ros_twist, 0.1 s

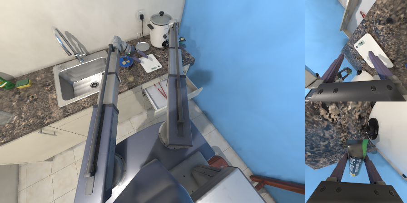R 801 -705 403, 29 -43 -86, 92 -14 37, 49. L 680 -304 440, -22 -68 -70, 55 51 -66, 80. Camera 17 -33 1050, 40 -22 -89, -48 -88 0

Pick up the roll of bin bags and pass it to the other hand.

right_twist: {linear: {x: -0.100, y: 0.056, z: 0.014}, angular: {x: 0.05, y: -0.18, z: 0.09}}
right_gripper: {position: 0.040}
left_twist: {linear: {x: 0.000, y: 0.000, z: 0.000}, angular: {x: 0.00, y: 0.00, z: 0.00}}
left_gripper: {position: 0.080}
